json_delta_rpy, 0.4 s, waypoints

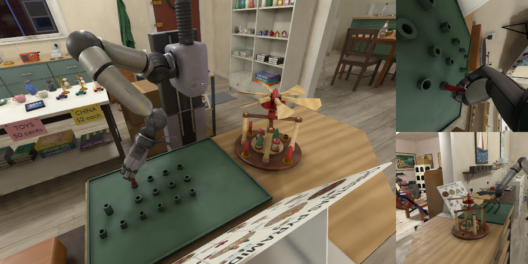R 375 -381 53, -32 -38 -87, 76 -65 0, 5, tips 13 25 105, 13 48 105, 5 37 62, -8 34 54. Base. Camera 869 -360 485, -76 35 -54, 46 89 -7

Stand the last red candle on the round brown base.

{"arm": {"position": {"x": 8.3, "y": 4.5, "z": 39.5}, "grip": 0.00, "thumb": {"thumb_x": 0.9, "thumb_y": 5.7, "thumb_z": -1.9}, "index": {"index_x": 1.1, "index_y": -5.5, "index_z": -1.5}, "middle": {"middle_x": 0.0, "middle_y": 0.0, "middle_z": -4.2}, "ring": {"ring_x": 0.0, "ring_y": 0.0, "ring_z": -2.7}}, "base": {"forward": -0.1, "left": 0.2, "turn_left": 0.0}}
